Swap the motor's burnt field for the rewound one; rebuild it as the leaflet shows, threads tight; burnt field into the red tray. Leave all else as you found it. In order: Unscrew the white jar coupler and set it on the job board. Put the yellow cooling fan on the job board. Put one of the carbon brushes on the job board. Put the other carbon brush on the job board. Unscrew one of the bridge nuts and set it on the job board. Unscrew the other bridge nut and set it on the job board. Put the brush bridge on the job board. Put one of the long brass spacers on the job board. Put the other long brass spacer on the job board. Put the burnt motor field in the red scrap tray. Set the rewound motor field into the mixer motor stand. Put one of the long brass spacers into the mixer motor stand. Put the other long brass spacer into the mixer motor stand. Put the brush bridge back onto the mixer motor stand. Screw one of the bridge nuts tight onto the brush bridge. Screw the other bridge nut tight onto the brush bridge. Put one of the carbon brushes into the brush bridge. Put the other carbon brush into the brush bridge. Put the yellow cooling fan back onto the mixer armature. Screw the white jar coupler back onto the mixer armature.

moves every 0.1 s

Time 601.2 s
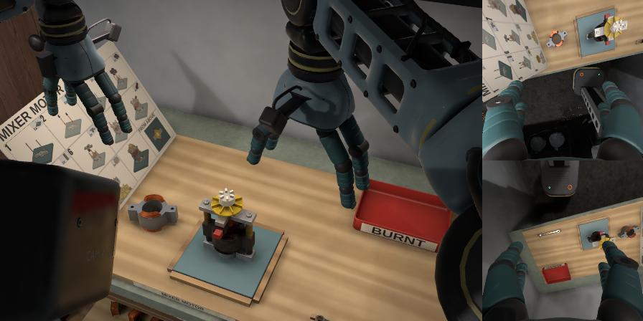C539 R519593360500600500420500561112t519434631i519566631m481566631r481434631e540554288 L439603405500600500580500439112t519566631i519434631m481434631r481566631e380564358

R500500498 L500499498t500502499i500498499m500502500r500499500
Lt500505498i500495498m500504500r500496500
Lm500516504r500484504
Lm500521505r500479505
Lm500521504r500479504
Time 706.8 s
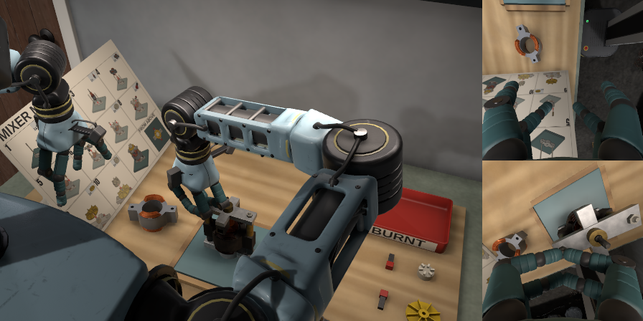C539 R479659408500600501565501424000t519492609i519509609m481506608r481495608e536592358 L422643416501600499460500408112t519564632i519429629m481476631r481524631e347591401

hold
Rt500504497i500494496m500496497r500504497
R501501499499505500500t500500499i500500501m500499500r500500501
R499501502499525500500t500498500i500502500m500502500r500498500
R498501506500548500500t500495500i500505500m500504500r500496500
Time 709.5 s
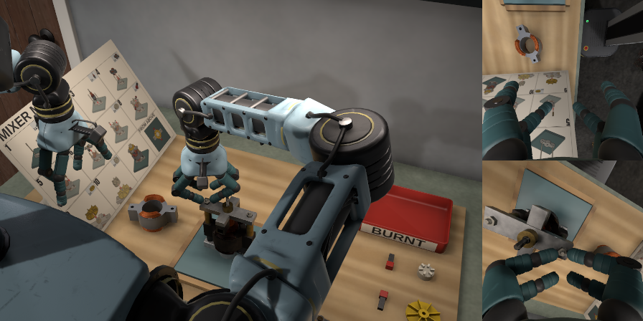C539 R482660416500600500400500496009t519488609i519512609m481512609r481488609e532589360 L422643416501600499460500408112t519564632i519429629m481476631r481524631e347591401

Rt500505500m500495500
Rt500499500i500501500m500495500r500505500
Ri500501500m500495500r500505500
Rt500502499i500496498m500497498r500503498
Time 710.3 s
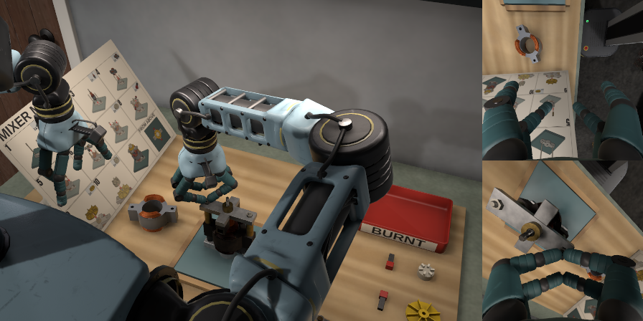C539 R481659415500600500407500463001t519492608i519509608m481507608r481494608e532590360 L422643416501600499460500408112t519564632i519429629m481476631r481524631e347591401

R491501491500425500500t500504498m500496497r500503497
R492501489500423500500i500495497r500504497
R495501487500422500500
R497501486500423500500t500505497i500493496m500495496r500505497e505502497
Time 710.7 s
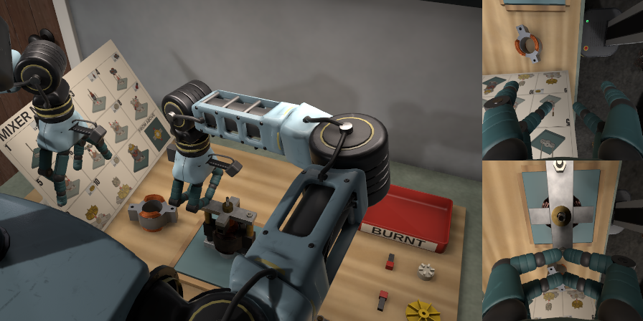C539 R478659413500600500469500405001t519492608i519509608m481506608r481494607e532592360 L422643416501600499460500408112t519564632i519429629m481476631r481524631e347591401

R500501486500423501500e508501495
R503501486500423501500i500492495m500494496r500506496
R504501489500436501500t500506496m500493495r500506495
R503501492500460500500i500491494r500507495
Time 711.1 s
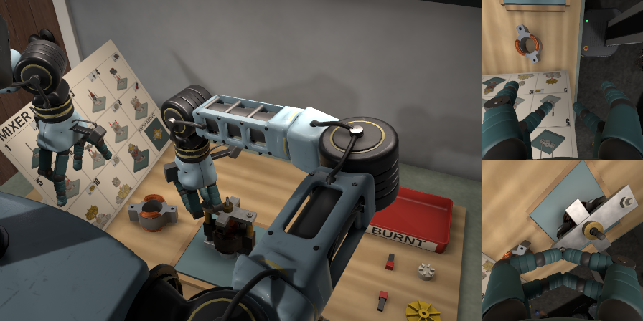C539 R478659409500600500551500414000t519492608i519508608m481506607r481494607e535592358 L422643416501600499460500408112t519564632i519429629m481476631r481524631e347591401

R501501495500481500500t500507495m500492494
R500501497i500490493r500508494
hold
hold
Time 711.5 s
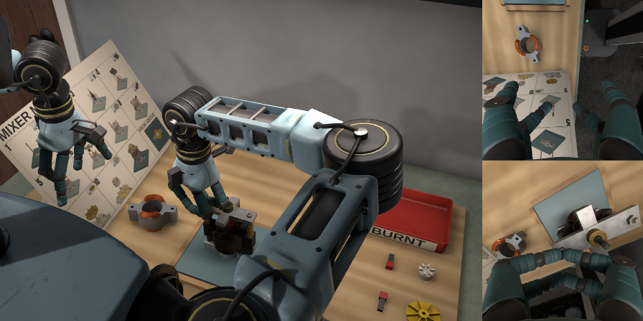C539 R479659408500600500565500424000t519492608i519508608m481505607r481495607e536592358 L422643416501600499460500408112t519564632i519429629m481476631r481524631e347591401

Rt500505497i500492495m500494496r500506496
R499501498500505500500t500502499i500497499m500498499r500502499
R498501501500525500500t500499500i500501500m500501500r500499500
R496501505500549500500t500497500i500504500m500503500r500497500
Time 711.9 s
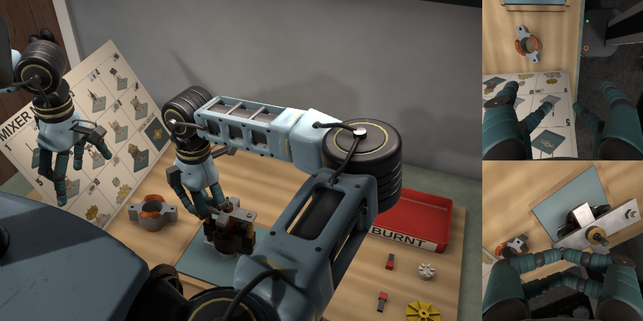C539 R478659409500600500553500415001t519491608i519509608m481507608r481493608e535592358 L422643416501600499460500408112t519564632i519429629m481476631r481524631e347591401

R496501508500566500500t500496500i500505500m500504499r500496499
R498501510500574500500
R501500511500575501500t500497500i500501500e493497504
R504499511500576501500t500499500e494495503
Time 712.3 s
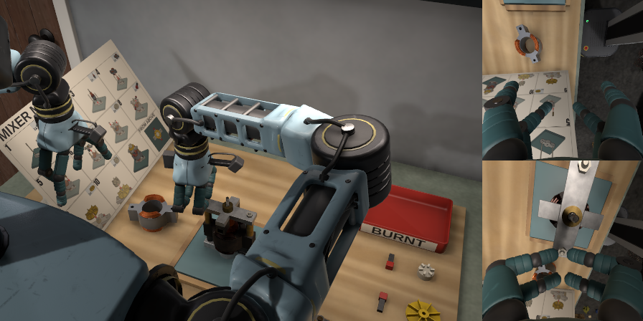C539 R478660412500600500472500404010t519487608i519513608m481510607r481490607e533592360 L422643416501600499460500408112t519564632i519429629m481476631r481524631e347591401

R507499509500577500500m500502500r500498500
R509499507500577500500m500502501r500498501
R510499505500577500500i500500501r500498502
R510499504500572500500t500500501r500498502
